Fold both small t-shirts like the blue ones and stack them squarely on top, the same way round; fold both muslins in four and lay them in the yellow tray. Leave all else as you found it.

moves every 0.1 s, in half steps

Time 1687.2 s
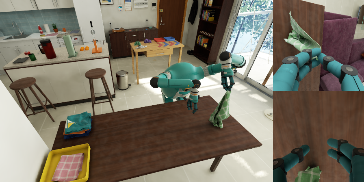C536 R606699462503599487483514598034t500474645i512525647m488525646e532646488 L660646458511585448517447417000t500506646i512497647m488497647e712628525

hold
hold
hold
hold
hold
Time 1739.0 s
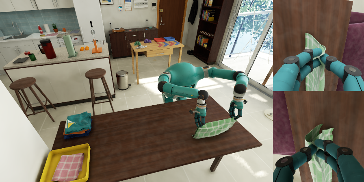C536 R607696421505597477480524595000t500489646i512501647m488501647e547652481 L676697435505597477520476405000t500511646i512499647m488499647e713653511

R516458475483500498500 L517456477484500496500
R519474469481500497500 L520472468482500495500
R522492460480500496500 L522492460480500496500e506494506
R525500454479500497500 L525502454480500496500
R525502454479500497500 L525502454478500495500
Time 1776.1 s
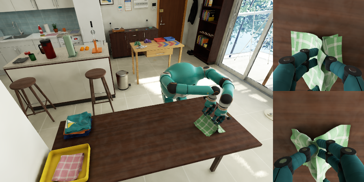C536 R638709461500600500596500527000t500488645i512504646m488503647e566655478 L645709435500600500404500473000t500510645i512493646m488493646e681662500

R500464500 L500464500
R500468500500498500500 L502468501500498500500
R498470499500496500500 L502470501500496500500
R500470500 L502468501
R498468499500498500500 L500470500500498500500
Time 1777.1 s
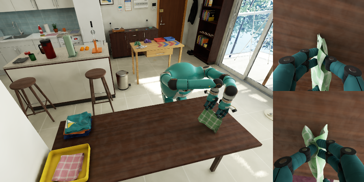C536 R637693460498600499592502540000t500488645i512504646m488503647e567648481 L648693436498600499409498460000t500510645i512493646m488493646e679654502

R493482496499478506500 L511480504498478504500
R495482497499480506500 L510482503500480504500
R497488496498488504500 L506490501500488504500
L502496501499496502500
hold
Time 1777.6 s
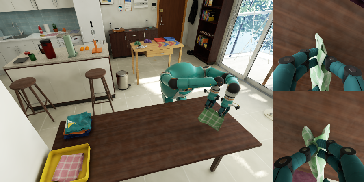C536 R636690459495600497585506552000t500488645i512504646m488503647e569646481 L649690436495600497415494448000t500510645i512493646m488493646e683652503

R499500502500500500500
hold
R500500500
hold
hold
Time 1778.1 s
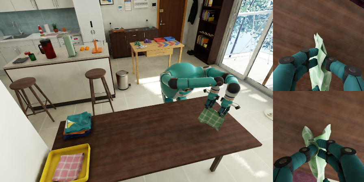C536 R636690459495600497585506552000t500488645i512504646m488503647e568646481 L649690436495600497415494448000t500510645i512493646m488493646e683652503

hold
hold
hold
hold
hold
hold
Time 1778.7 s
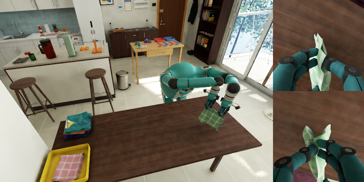C536 R636690459495600497585506552000t500488645i512504646m488503647e568646481 L649690436495600497415494448000t500510645i512493646m488493646e683652503

hold
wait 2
R498500499500498500500 L502500501500498500500
R498494495499488502500 L505494503497488501500
R498488487496478503500 L510488503496478503500
R499484486495474504500 L511484504495474504500
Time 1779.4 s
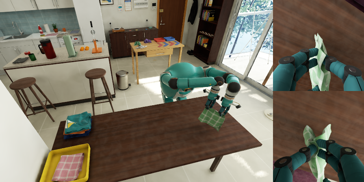C536 R635688458495600495580507559000t500488645i512504646m488503647e569646481 L650689437495600495420493441000t500510645i512493646m488493646e686652503

R496484486494472506500 L513484505494474506500
R496484486494472506500 L513484505494474506500
R497484485494474506500e503488506 L511486504495472504500
R497484485495474504500e502490505 L511484504495472504500
R496484486495474504500e500492504 L511484504495474504500
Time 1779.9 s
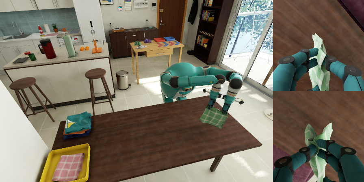C536 R635684454492599489562514577000t500488645i512504646m488503647e570644483 L654684438492599488438486423000t500510645i512493646m488493646e695650506

R496486486495472504500e500490504 L511484506495474504500
R497484485493472505500e500490504 L511484506495472504500
R495484484493474505500 L513484505494472506500
R496484486495474504500 L511486504493474505500
R499488486495472504500 L509488505495474502500
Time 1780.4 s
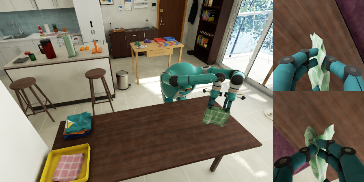C536 R634680450492598481540520589000t500488645i512504646m488503647e570642483 L657680439492598481460479411000t500510645i512493646m488493646e702648508

R501490482495472502500 L505490507496474500500
R501490482493474501500 L503490506495472502500
R501490482493474501500 L503492506493472501500
R501490482493474501500 L503490506493474501500
R501492482495474502500 L503490506495474502500
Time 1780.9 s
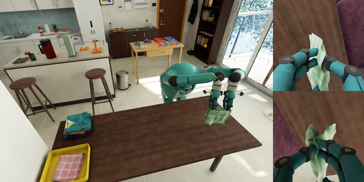C536 R634677445497596474517526595000t500488645i512504646m488503647e568642483 L658677440497596474483474405000t500510645i512493646m488493646e705646510

R501492482495472502500 L502490505496474500500
R501490482494472499500 L502492505494472499500
R501490482494474499500 L503492506493472501500
R501492482495474502500 L503490506495474502500
R503492481495472502500 L503490506495474502500e499484506
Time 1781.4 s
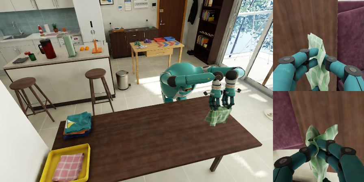C536 R635675440503595469492531595000t500488645i512504646m488503647e566643483 L659675442503595468508468405000t500510645i512493646m488493646e706643512

R501492482493474501500 L502490505494474499500
R499494490496486500500 L503494504496484500500
hold
R501500498500500500500
L500500500
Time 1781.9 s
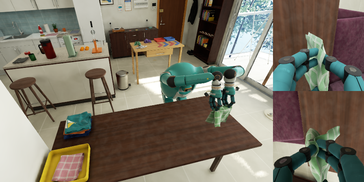C536 R635673437507594466481534592000t500488645i512504646m488503647e565643483 L659674443507594466519465408000t500510645i512493646m488493646e706641513

R500500500
hold
hold
hold
hold
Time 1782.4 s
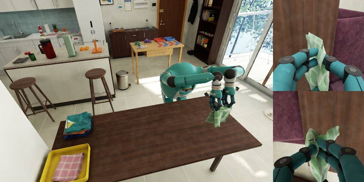C536 R635673437507594466481534592000t500488645i512504646m488503647e565643483 L659674443507594466519466408000t500510645i512493646m488493646e706641513

hold
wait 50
B500498500
B500496500
B500494500
B500492500
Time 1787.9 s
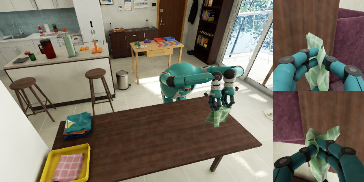C536 R634673437507594466481534592000t500488645i512504646m488503647e564643482 L658674442507594466519466408000t500510645i512493646m488493646e705641513

B500490500
B500488500
B499486500
B499484500
B500482500
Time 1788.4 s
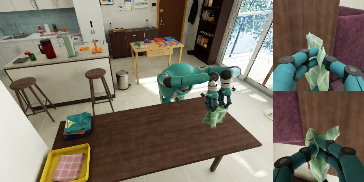C536 R627673436507594466481534592000t500488645i512504646m488503647e557643481 L651674441507594466519466408000t500510645i512493646m488493646e698641512

B500480500
B500478500
B499476500
B499475500
B500474500
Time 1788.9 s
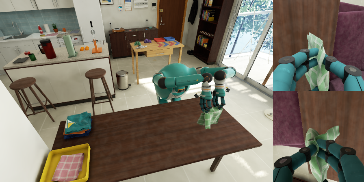C536 R615673434507594466481534592000t500488645i512504646m488503647e545643479 L639674439507594466519466408000t500510645i512493646m488493646e686641509

B500472500
B499470500
B499469500
B499468500
B500466500
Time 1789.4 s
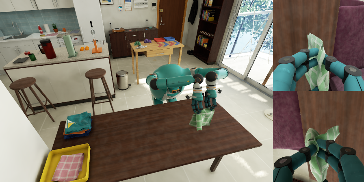C536 R599673431507594466481534592000t500488645i512504646m488503647e529643476 L623673436507594466519465408000t500510645i512493646m488493646e670641506

B500465500
B499464500
B499463500
B499462500
B499462500
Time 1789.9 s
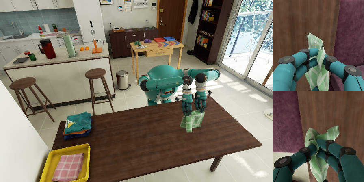C536 R580673427507594466481534592000t500488645i512504646m488503647e510643472 L604673432507594466519465408000t500510645i512493646m488493646e651641503

B499461499
B500460499
B500460500
B499460500
B499459500
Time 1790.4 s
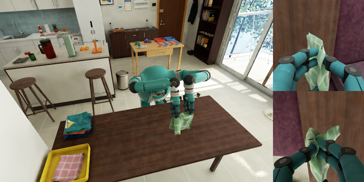C536 R558673423507594466481534592000t500488645i512504646m488503647e489643468 L583674428507594466519466408000t500510645i512493646m488493646e630641498

B499459500
B499459500
B499459500
B500459500
B500459500
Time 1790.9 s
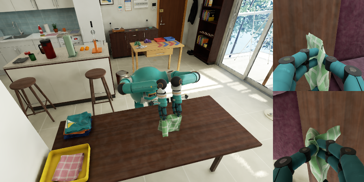C536 R537673419507594466481534592000t500488645i512504646m488503647e467643464 L561673424507594466519466408000t500510645i512493646m488493646e608641494

B499460500
B499460500
B499461500
B499462500
B499462500
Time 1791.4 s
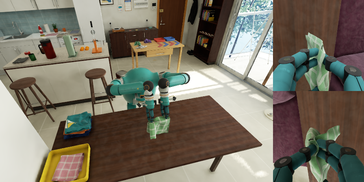C536 R515673415507594466481534592000t500488645i512504646m488503647e446643460 L540674420507594466519466408000t500510645i512493646m488493646e587641490

B500463500
B500464500
B499465500
B499466500
B499468500
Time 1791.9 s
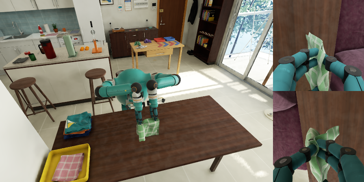C536 R496673411507594466481534592000t500488645i512504646m488503647e427643457 L521674417507594466519466408000t500510645i512493646m488493646e568641487

B500469500
B500471500
B499472500
B499473500
B499475500
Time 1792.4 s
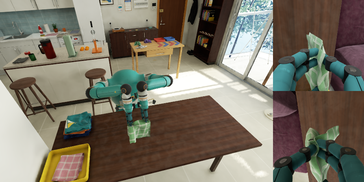C536 R481673409507594466481534592000t500488645i512504646m488503647e411643454 L505674414507594466519466408000t500510645i512493646m488493646e552641484

B500477500
B500478500
B500480500
B500482500
B500484500
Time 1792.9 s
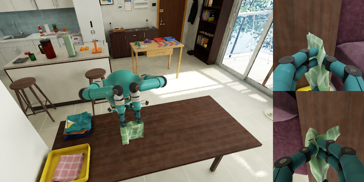C536 R470673406507594466481534592000t500488645i512504646m488503647e400643452 L494673411507594466519466408000t500510645i512493646m488493646e541641482

B499486500
B499488500
B500490500
B500492500
B500494500
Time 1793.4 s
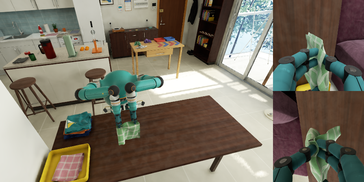C536 R464673405507594466481534592000t500488645i512504646m488503647e394643451 L488674410507594466519466408000t500510645i512493646m488493646e535641481

B500496500
hold
hold
hold
hold
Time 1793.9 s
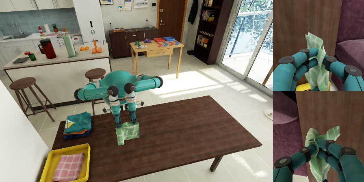C536 R463673405507594466481534592000t500488645i512504646m488503647e393643450 L487674410507594466519466408000t500510645i512493646m488493646e534641480

hold
hold
hold
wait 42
B501498497
B502493491
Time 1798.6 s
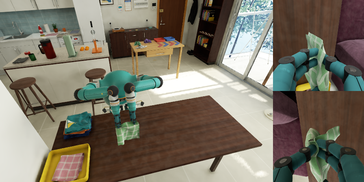C536 R462673405507594466481534592000t500488645i512504646m488503647e392643450 L487673410507594466519466408000t500510645i512493646m488493646e534641480

B503486483
B505480476
B507475470
B508471465
B508468461
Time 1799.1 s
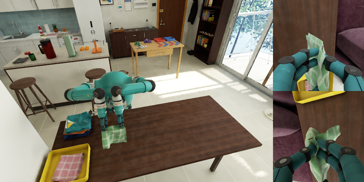C536 R437673399504594466490534593000t500488645i512504646m488503647e372643451 L462674402503594466510466407000t500510645i512493646m488493646e515641467

B508466457
B509464455
B509464455
B509465457
B508467459
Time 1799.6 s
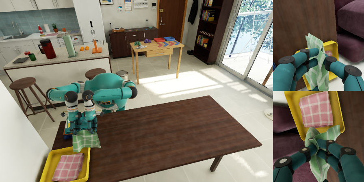C536 R392673394498594466506534594000t500488645i512504646m488503647e337643456 L417674393498594466494466406000t500510645i512493646m488493646e481641449

B507469462
B507473467
B506478473
B504484479
B503490486
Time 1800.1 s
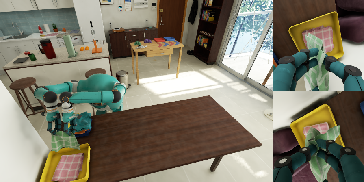C536 R361674396495594466517534592000t500488645i512504646m488503647e313643464 L385674392494594466483466408000t500510645i512493646m488493646e455641440

hold
hold
hold
hold
hold
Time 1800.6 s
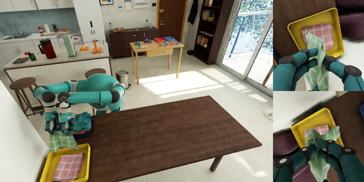C536 R359673396494594466517534592000t500488645i512504646m488503647e311643464 L383673392493594466483466408000t500510645i512493646m488493646e453641439

hold
hold
hold
hold
hold
hold
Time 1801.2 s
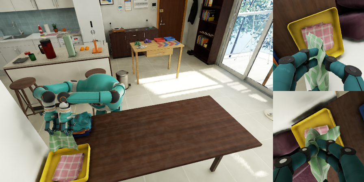C536 R359673396494594466517534592000t500488645i512504646m488503647e311643464 L383674392493594466483466408000t500510645i512493646m488493646e453641439

hold
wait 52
R501502482497492501500 L501500489497492501500
R501502464496482500500 L503502479496482500500
R501504457496478500500 L503502474496478500500
R501502457495480502500 L505502475494480499500
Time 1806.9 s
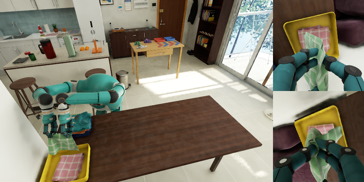C536 R359674389498593463506537593000t500488645i512504646m488503647e313644463 L384674387498593463494463407000t500510645i512493646m488493646e451641439

R504502456493480501500 L505500475494480499500
R503502458494480499500 L505500475494478499500
R503502458494478499500 L503502474493478501500
R501502457493478501500 L503502474493480501500
R503502458495480502500 L506502473496480500500
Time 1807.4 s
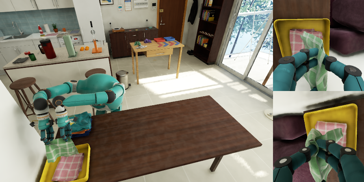C536 R360674377506591459488542590000t500488645i512504646m488503647e318647460 L385674380506591458512458410000t500510645i512493646m488493646e446641439

R503504458493482501500 L505502475494480499500
R504510456491488500500 L507510467491488500500
R506518455489496499500 L508518461489496499500
R509522455488500498500 L511522456488500498500
R509522455488500498500 L511522456488500498500
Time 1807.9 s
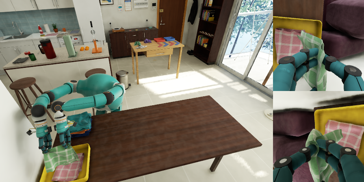C536 R362678365511587452482550585000t500488645i512504646m488503647e325651457 L387678370510587451518450415000t500509645i512493646m488493646e443644438

R508520456488500498500 L511522456488500498500
R508522456487500499500 L511522456489500496500
R508522456487500499500 L509522455489500496500
R505520457488502498500 L510520457489502499500
R505516466489502499500 L508518468489502499500
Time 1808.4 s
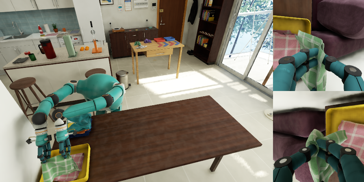C536 R364683353512581443484559579000t500488645i512504646m488503647e333656455 L389683358512581443517442420000t500509645i512493646m488493646e441648437

R505514478492500498500 L506516476490500497500
R503514481492500498500 L503514481492500498500
R501514482491500500500 L502514483492500498500
R503514481491500500500 L505514482491500500500
R502512483492500498500 L506514485494500499500
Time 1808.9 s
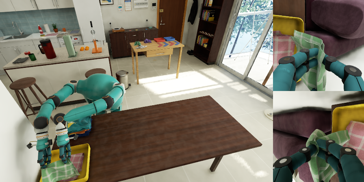C536 R366687348513576437484565575000t500488645i512504646m488503647e334660454 L390687353513576437516435425000t500510645i512493646m488493646e442651436

R501508489 L503508490496500500500
R499502497
L502500501
hold
hold
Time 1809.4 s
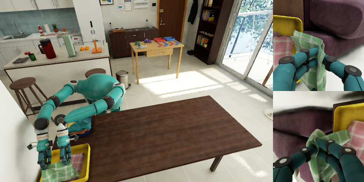C536 R366688347514576436485566574000t500488645i512504646m488503647e335661454 L391688352513575436516434426000t500510645i512493646m488493646e442652435

hold
hold
hold
hold
hold
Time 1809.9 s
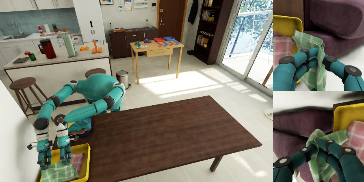C536 R366688347514576436485566574000t500488645i512504646m488503647e334661454 L391688352513575436516434426000t500510645i512493646m488493646e442652435

hold
hold
hold
hold
hold
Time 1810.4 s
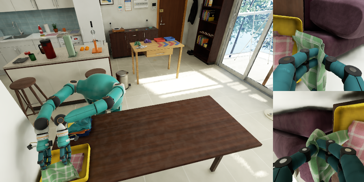C536 R366688347514576436485566574000t500488645i512504646m488503647e334661454 L391688352513575436516434426000t500510645i512493646m488493646e442652435

hold
hold
hold
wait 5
R499510502 L499508502
R499518502 L500518504
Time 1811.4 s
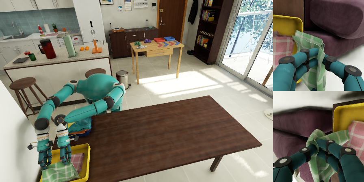C536 R366689348514575436485566574000t500488645i512504646m488503647e334661454 L390689353513575436516434426000t500510645i512493646m488493646e442652435

R498524504e478506502 L500524504
R499524506e478502499 L500522504
R497518514502500501500 L498518512503500499500
R496514520504500500500 L497512521504500500500
R494510524504500500500 L495510525504500500500
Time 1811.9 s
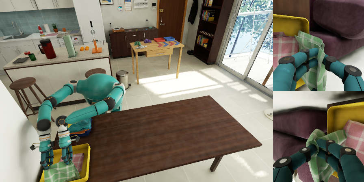C536 R365694351513577437484564575000t500488645i512504646m488503647e327662454 L390694356513577437516436425000t500510645i512493646m488493646e444653435

R495510522504500500500 L496510523504500500500
R495508513 L499506515
L500502504
hold
hold
